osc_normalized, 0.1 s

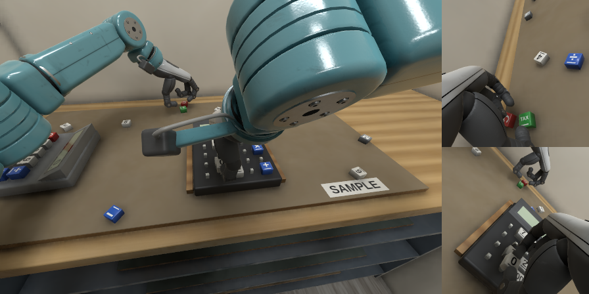R 474 -6 922, 0 1 -100, 98 18 0, 7, tips 18 30 107, 18 61 108, 7 44 63. L 763 120 894, 0 0 -100, -67 75 0, 21, tips 17 -22 107, 17 -72 108, 6 -44 74. Base. Head 0 40. Camera 264 0 1142, 76 0 -64, 0 -100 0

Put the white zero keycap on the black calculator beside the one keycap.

[-0.001, -0.001, -0.022, 0.000, 0.000, 0.000, 1.00, 0.000, 0.000, 0.000, 0.000, 0.000, 0.000, 0.000, 0.000, 0.000, 0.000, 0.000, 0.000, 0.000, 0.000, 0.000, 0.55, 0.000, 0.000, 0.000, 0.000, 0.000, 0.000, 0.000, 0.000, 0.000, 0.000, 0.000, 0.000, 0.000, 0.000]
